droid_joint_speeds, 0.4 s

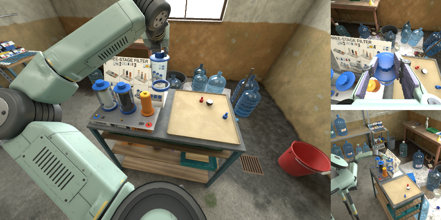R joints -56 108 56 109 100 82 -51, 786 -52 376, 76 -12 -64, -16 -99 0, 40. Torso joints 585. Camera 237 -10 557, 70 -9 -70, -12 -99 0

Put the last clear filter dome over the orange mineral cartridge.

[-0.41, -0.12, -0.23, 0.14, -0.13, 0.09, 0.16, 0.75, 0.000]
